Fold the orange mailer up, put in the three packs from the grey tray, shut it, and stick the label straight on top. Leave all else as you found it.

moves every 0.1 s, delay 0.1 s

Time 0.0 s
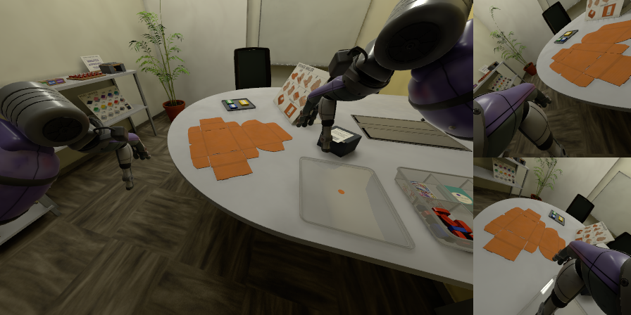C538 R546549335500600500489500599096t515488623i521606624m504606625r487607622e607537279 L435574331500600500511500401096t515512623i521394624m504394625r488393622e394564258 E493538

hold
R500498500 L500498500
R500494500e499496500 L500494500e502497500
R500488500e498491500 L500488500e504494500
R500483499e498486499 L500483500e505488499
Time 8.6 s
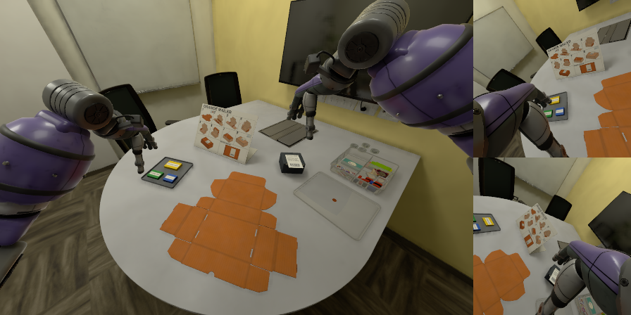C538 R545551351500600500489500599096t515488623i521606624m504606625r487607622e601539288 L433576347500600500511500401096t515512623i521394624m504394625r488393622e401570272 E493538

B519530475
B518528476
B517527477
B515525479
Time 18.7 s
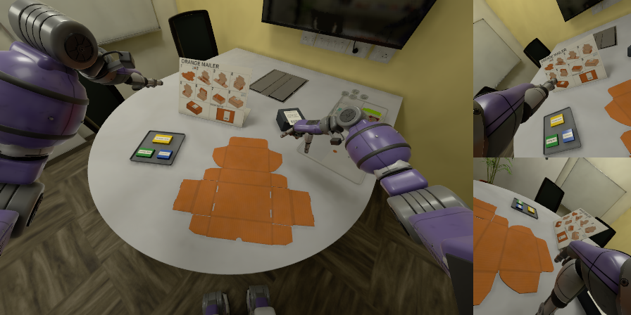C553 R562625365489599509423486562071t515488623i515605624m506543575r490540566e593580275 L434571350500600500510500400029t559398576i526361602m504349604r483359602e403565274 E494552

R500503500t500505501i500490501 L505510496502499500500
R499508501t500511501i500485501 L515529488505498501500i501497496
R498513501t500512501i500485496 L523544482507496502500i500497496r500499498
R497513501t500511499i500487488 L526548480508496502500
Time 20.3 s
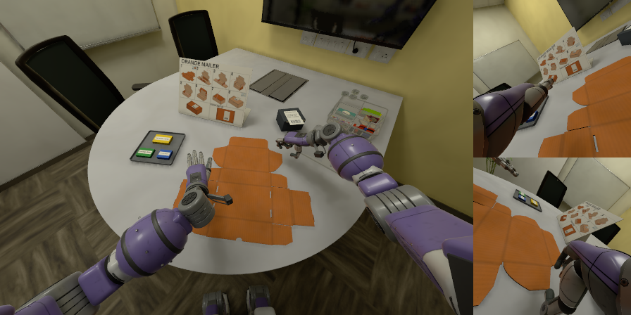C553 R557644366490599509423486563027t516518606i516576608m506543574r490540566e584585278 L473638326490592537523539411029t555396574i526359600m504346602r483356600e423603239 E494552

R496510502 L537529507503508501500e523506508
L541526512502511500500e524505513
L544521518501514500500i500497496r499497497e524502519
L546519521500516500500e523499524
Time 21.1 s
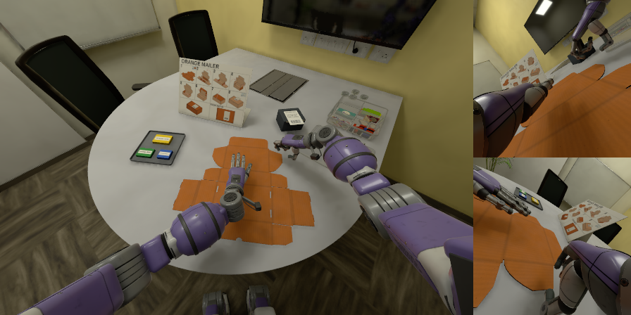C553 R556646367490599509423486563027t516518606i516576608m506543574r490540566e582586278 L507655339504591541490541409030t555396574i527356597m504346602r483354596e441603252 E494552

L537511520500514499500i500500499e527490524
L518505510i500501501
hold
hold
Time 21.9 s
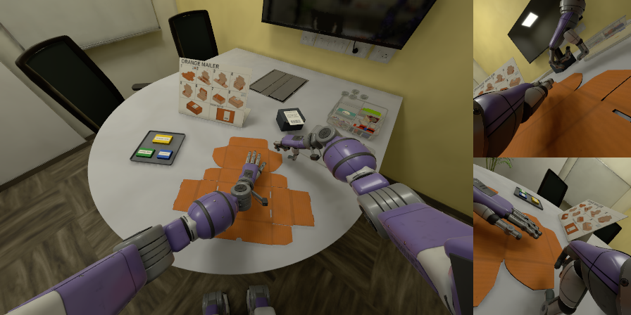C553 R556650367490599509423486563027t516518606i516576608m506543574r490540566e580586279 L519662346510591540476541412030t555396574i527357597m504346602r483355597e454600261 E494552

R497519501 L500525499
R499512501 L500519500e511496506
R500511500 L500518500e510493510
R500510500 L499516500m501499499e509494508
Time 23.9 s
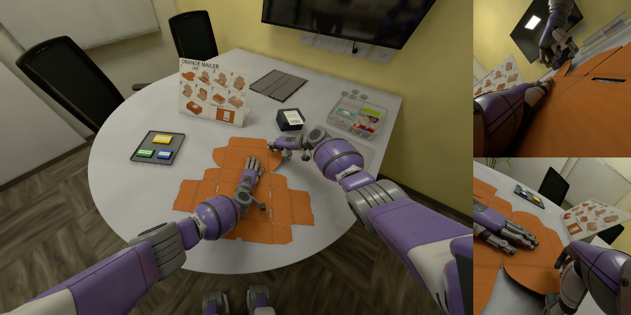C553 R549649369491599509423487563030t513515608i516576608m506543575r490540566e577586281 L519670347512589543478545413030t555396575i527357596m505346601r482355597e459599264 E494552

R479483503t506505497 Lt500501502
R475485503
R474490503t504503498 Lt500500501
R474495503 Lt501501501
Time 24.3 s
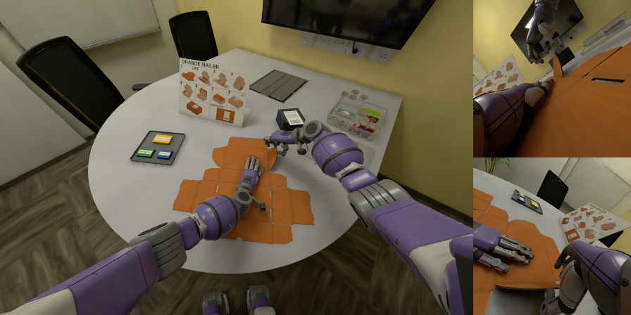C552 R542642370490599509423487562024t517520605i516576608m506543574r490540566e577586282 L520670347512589543478545413030t555396575i526356597m504346601r482355597e460599264 E494552

R485494502 Lr502505505
R506488499t501498500 Li502506506
R525489498t500497501 Lt501501501r502506506
R534497497t498497501 Lm500506507
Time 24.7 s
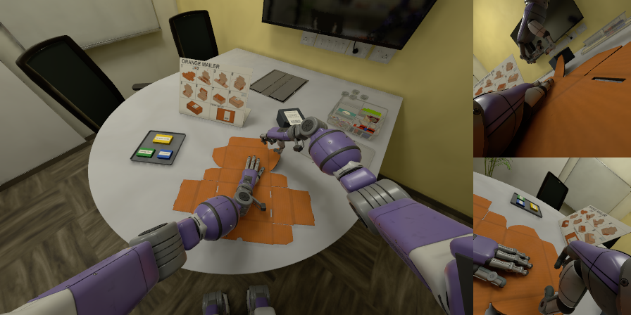C553 R543637370490599509423487563025t519520605i516576608m506543575r490540566e580586281 L520670347512589543478545413030t556396575i527357597m505346601r482355597e460599263 E494552

R528504498t497498501
R515503499
Rt499499500
hold
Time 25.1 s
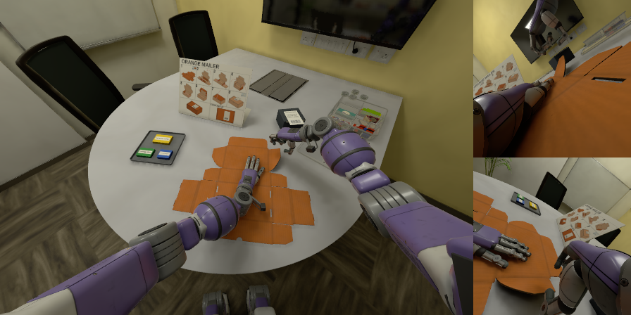C553 R550638369490599509423486563027t516518606i516576608m506543575r490540566e582585279 L520670347512589544478545414030t556396575i527357597m505346602r482355597e460599263 E494552

hold
Lt501500500
hold
R501502502
Lt501501501m500506506
hold
R500501501 Lt500501501
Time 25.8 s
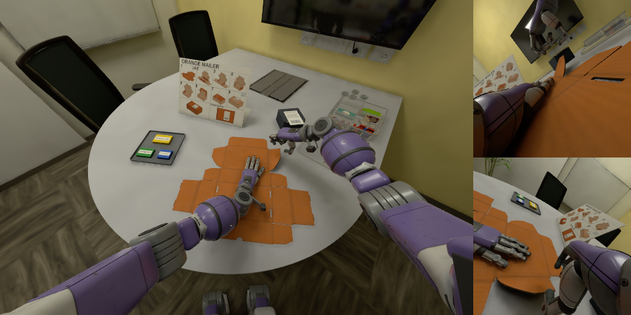C553 R550638369490599509423486563027t516518606i516576608m506543575r490540566e582585280 L520670347512589544478545414030t556396574i527357597m504346602r482355597e460599263 E494552

hold
R500501501499501501500t499497502i499503501 L499509498t500500501m500506507
R503502500498507503500t499492509i499508509 L499494498e487498504
R505502500496513506500t499489514i499513517 L500478496e475499504
R506502498495516508500t497488514i500508514 L501472487497500502500t501500500i501504505m500505505r502504505e473501498
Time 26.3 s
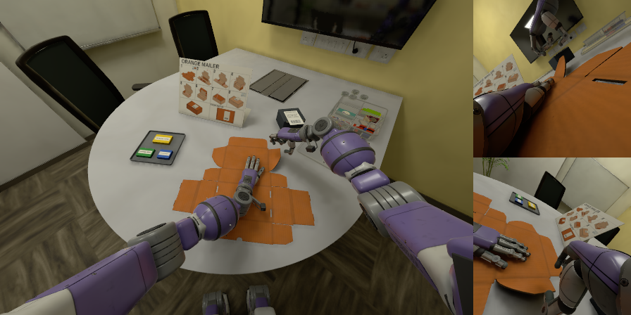C553 R550639368488599508428486568036t516512613i515583615m506543575r490540566e583586278 L519667346511590542478543413027t556397575i528360601m505350606r483359601e455599264 E494552

R506502497495516508500t502493508 L502475477499498501500t500500499i499497497m500498497r499497497e478504490
R507503497495517508500t502497503i500502501 L502485465500496500500i499495495m500495494r499495495e484509481
R507504497495517508500t501500501 L503492458501495500500t497499500r498496495e490512475
R506504497495517508500t499499500i500502500 L504496455501495500500t493497500i499498497m500497497e494513472
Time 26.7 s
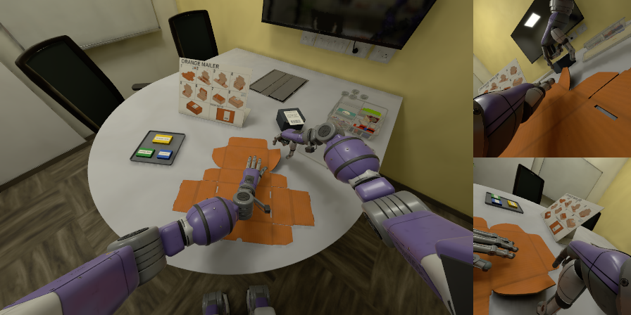C553 R552639368479598505445484582049t516503624i515589625m506543575r490540566e584588274 L520659338509591541479542412028t558397574i527359599m505349605r483357600e448601260 E494552

R506503497495517508500t499499500 L504496453501495500500t498499500e496512470
R506503497495516508500 L504498454502495500500e498511471
R506503497495516508500e504503490 L503499454502495500500t503501500e500509471
R506504497495516507500 L502506457501496500500e500508473
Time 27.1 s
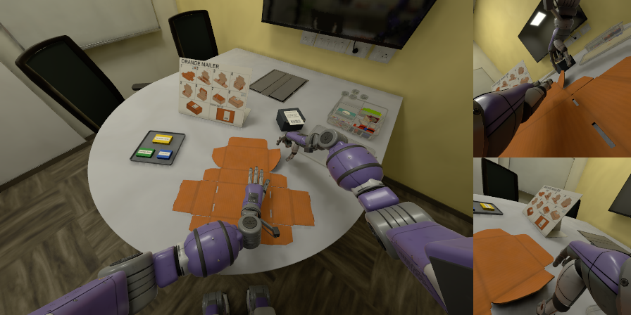C553 R554640367469595505468485593050t515502624i515592625m506543575r490540566e585590270 L521657319507590544486544411029t554395574i527357597m505346602r482356598e446606248 E494552

R506503497495517507500 L500514460501497500500e500506475
R506504497495517508500 L498523462t501500500e500505477
R506502498495516508500 L497526467500500500500e501503481
R505504497495516508500 L498525478t501500500e503502489
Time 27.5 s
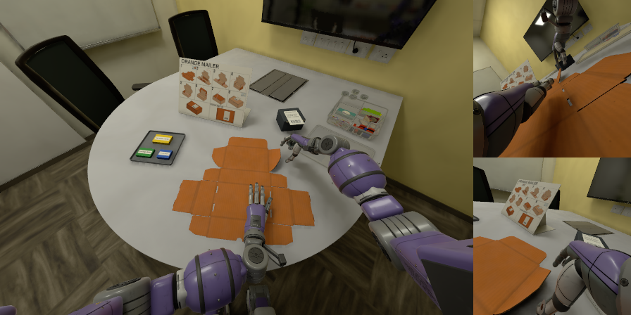C553 R557641366458591507495490599050t515502624i515592625m506543575r490540566e586593264 L521663301505589546490546412030t557396574i527357597m505346602r482356598e446609236 E494552

R506503497495517508500 L499522491t499500500
R506504496495517508500 L500519500t499500500
R506504497495515508500 L500517500t499500500
R501510498498508511500 L499514499i500501502
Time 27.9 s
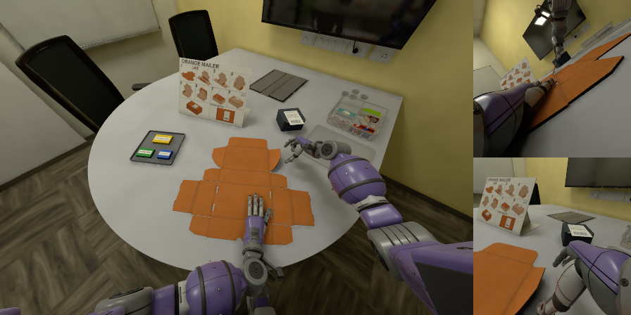C553 R559642365450586512519498598050t515502624i515592625m506543575r490540566e584596261 L521670297506588546490547412030t555396574i526356596m504346601r482355597e448609235 E494552

R498517500502501514500 Lt500500501
R498520501504498515500 Li501501502r501501502
R498519502505497515500 Lt501501501m500502502
R497519502505497516500 L497513500
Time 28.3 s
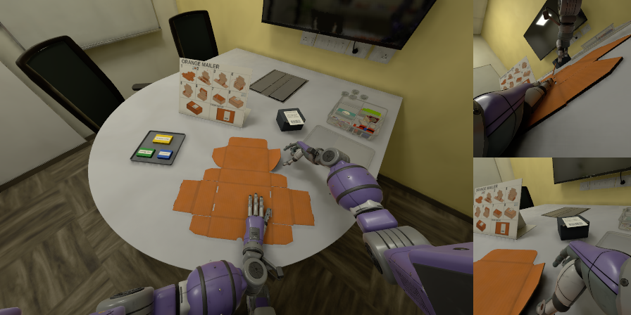C553 R558647364437577514522500598050t515502624i515592625m506543575r490540566e582597261 L521670297508589546491546412030t555395574i526355596m504345600r481354595e448609235 E494552

R496517502505497515500 Lm501503503r501501502
R490511502503495510500 Lt502502502i501502502
R484505504501493504500 Lm501503504
R481502505499493501500 Lr501502503
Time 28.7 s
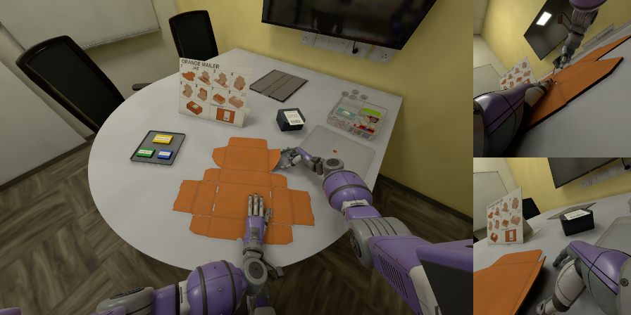C553 R554653365422561514516498599050t516502624i515592625m506543575r490540566e575596269 L521670297508589546491546412030t554395574i527356596m504346600r482353596e448609235 E494552

R482501504500493501500 Lt503502502
R488499502506495503500 Lm501504504
R494496501513498505500t498500500 Li500502502r501503503
R497495501517500505500 Lm501504504
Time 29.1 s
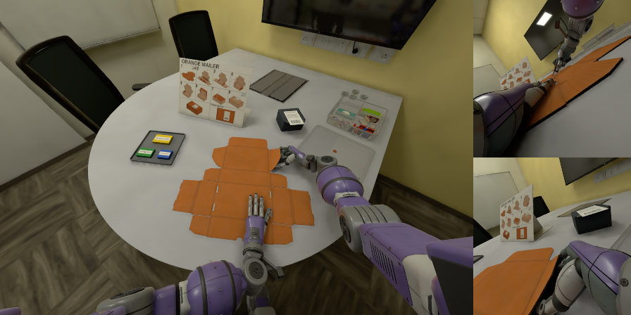C553 R548652366419558510508493599051t516502624i515592625m506543575r490540566e571595273 L521670297508588546491547412030t556396574i527356596m504346601r482354596e448609235 E494552

R497495501518501505500 Lr501502501
R496494501517503504500 Lm501504505r501504503
R494494501517505503500 Li501502502
R492495501514508502500i501502500
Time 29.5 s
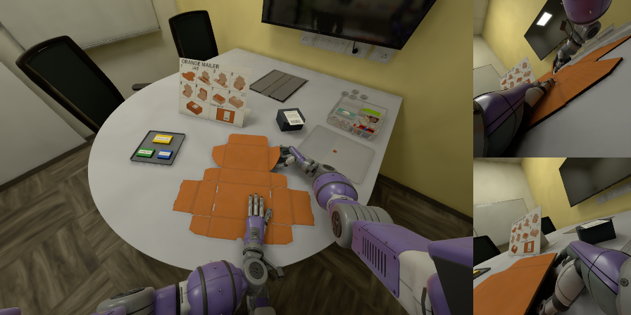C553 R546649366417549526512470595050t515502624i515590625m506543575r490540566e566597272 L521670297508588546491547412030t556396574i527356596m504346601r483355596e448609235 E494552

R491496502511512502500 Lr500505505
R489498501507515502500t501500500 Li500503503
R489499500503516502500i501502500
R491499499496509503500i501502500 Li500503503
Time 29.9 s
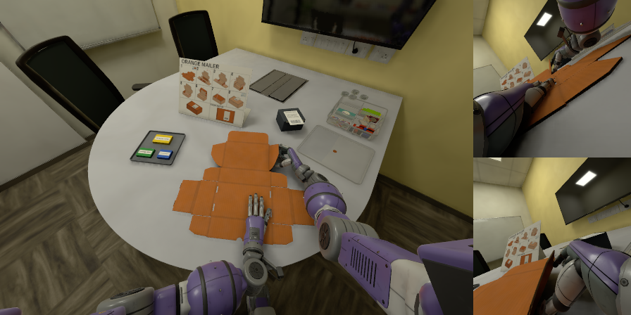C553 R544648367421542544526458587050t514502624i514591625m506543575r490540566e560602266 L521670297507588546491547412030t556396574i527357596m504346602r482355596e448609235 E494552

R493499499491500505500 Li501502503m502504505r501504505
R494499499488494506500
R494499498486493506500t505498501 Li501503504r501505506
R494499497486492505500t507497501i500499500e522497499 Li501503503m503505505r501504505
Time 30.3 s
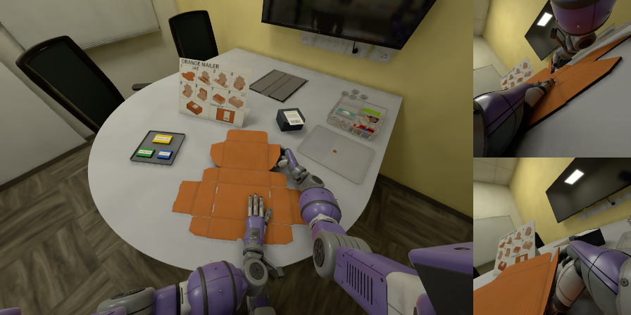C553 R541647366420542542531470590048t511505624i515593625m506543575r490540566e560604260 L521670297507588547492547412030t556396575i527357597m503346602r482355597e448609235 E494552

R494500496487493504500t508495500 Lr501504505
R496500498491495503500t508494500
Rt508493499 Lm503504504r501503504
Rt508492499 Lt501501501i501502502
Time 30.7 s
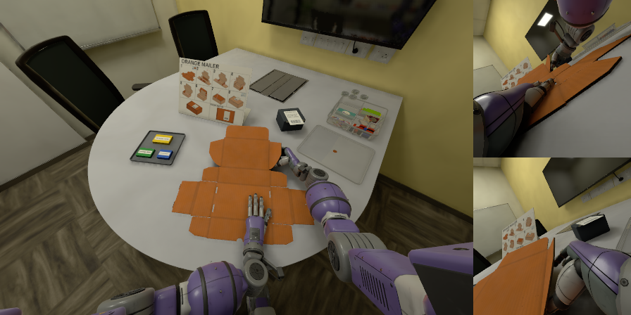C553 R540647364415544529525484596046t513506625i515592625m506543575r490540566e565603261 L521670297507588547492548412030t556396575i527357597m504347602r482355598e448609235 E494552

Rt508492499
Rt507491499
Rt506491499 Lm503504504r501503503
Li501502503
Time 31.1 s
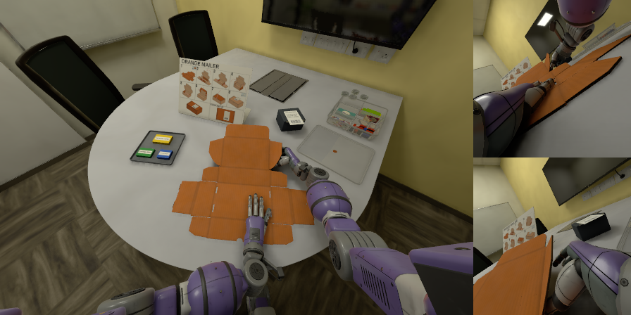C553 R540647364415543529524484596049t516504624i515592625m506543575r490540566e566603261 L521670297507588547492547412030t556396575i527357597m504347602r482355597e449609235 E494552

Rt505492499
Lr501504504
R495501498496497502500 Li501502502
R493500496491492504500 Lt501501500
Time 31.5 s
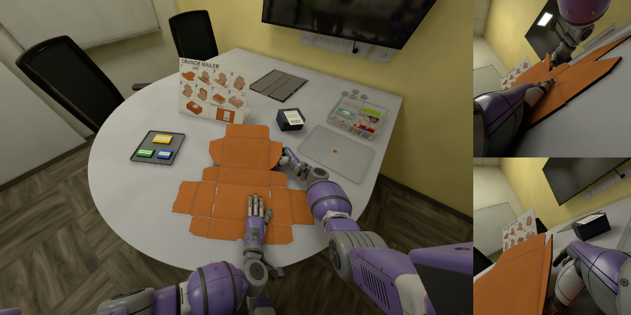C553 R540647364414543528524485596051t516501624i515592625m506543575r490540566e566603261 L521670297507588547492547412030t555396575i527356597m505347602r482355597e449609235 E494552

R493496493489490501500t504494499 Li501501501
R493492490489491496500 Li501502502
R493486484492493491500 Lt502502501m502504505
R492481478494494487500 Lt504502501
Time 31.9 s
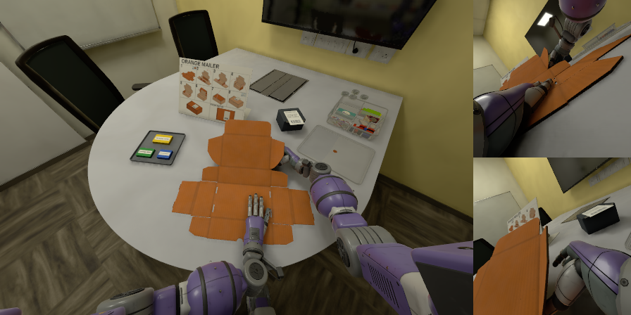C553 R538645361412546513513496599052t516501624i515592625m506543575r490540566e571601262 L521670297507588547492547412029t553395574i527357597m505347602r483355597e448609235 E494552

R492479470496494487500t503495499 Lm501504505r500504505
R491481464498496490500t503496500
R493489459499499494500t503497500 Lm500504504
R495498458499503498500t503498500 Lt502501501m500503503
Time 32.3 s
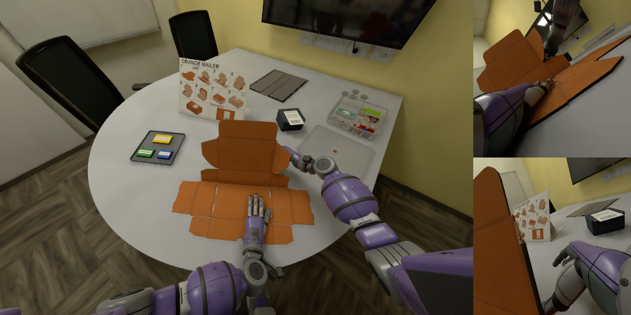C553 R535637348421561504505500600054t516499624i515592625m506543575r490540566e586599248 L521670297507588547492547412029t554396574i528357597m505347602r483355597e448609235 E494552

R496508457499504500500 Li499502502m500504504
R497516460499503500500t501498499 Lt503502501r500504504
R497518471499502500500
R497515483t499496499 Lt503502501
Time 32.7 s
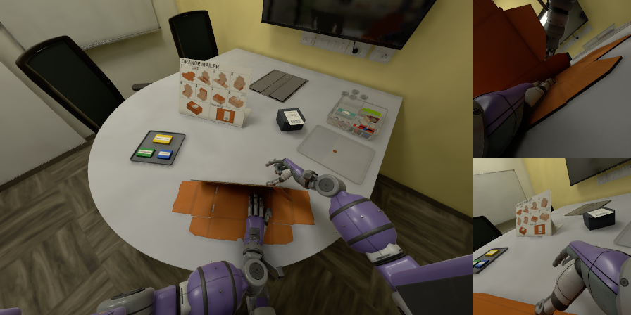C553 R534641332422562507509500600050t518503624i515592625m506543575r490540566e588600232 L521670297507588547492547412029t555396574i527357597m505347602r482355597e448609235 E494552

R498511492500500501500 Lt503502501
R498512493t496494500
R497513491
R496513492 Lt504502501
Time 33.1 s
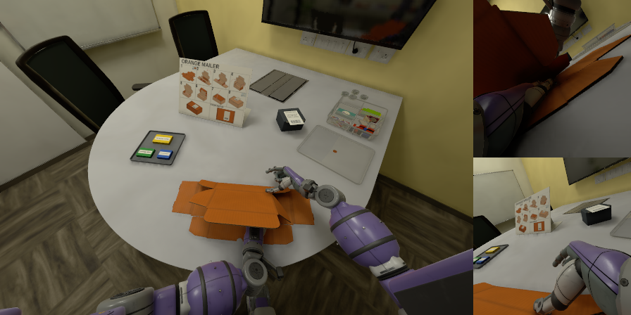C553 R534643329421561508510500600047t522505624i515592625m506543575r490540566e588600231 L521670297507588547491547412029t554396574i527357597m505347602r483355597e448609235 E494552

R498500505t490489499
R500484523t487486498 Lm500503504
R505479540t486486498 Lr500504505
R512485549501500498500t490492498
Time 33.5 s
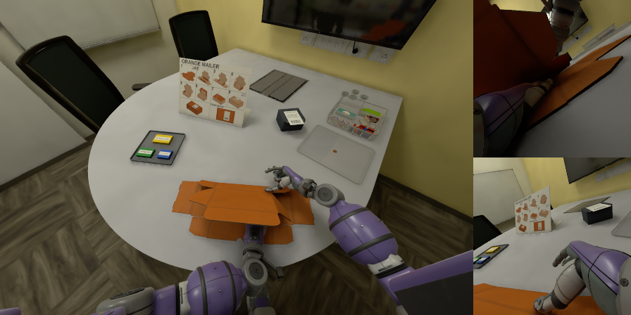C553 R533640334421561507510501600053t516500624i515592625m506543575r490540566e588600237 L521670297507588547491547412030t555396574i527357597m505346602r483355597e449609235 E494552

R520497548500500496500t495497499 Li500502503m500503503
R527503544500500495500t500502500 Lt504502501r499503504
R537504531499500493500t505505501
R545500519499501492500t505506501 Lt504502501i500501502m500504504
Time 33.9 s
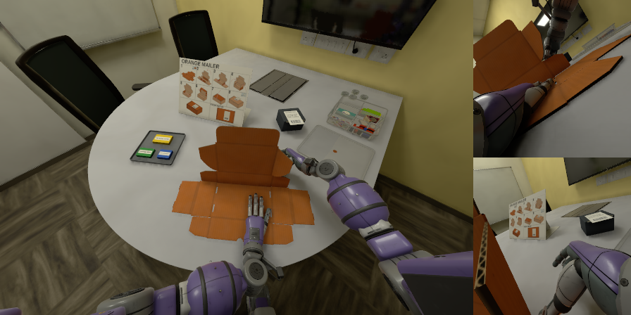C553 R542639352424565506509501600056t510497623i515592625m506543575r490540566e588597253 L521670297507588547491547412030t555396574i527356597m504346602r482355597e449609235 E494552

R537498509500501493500 Li500501501r500504504
R517499503t502502501 Li500502502
Lt503502501i500502503r501503503
Li501501501
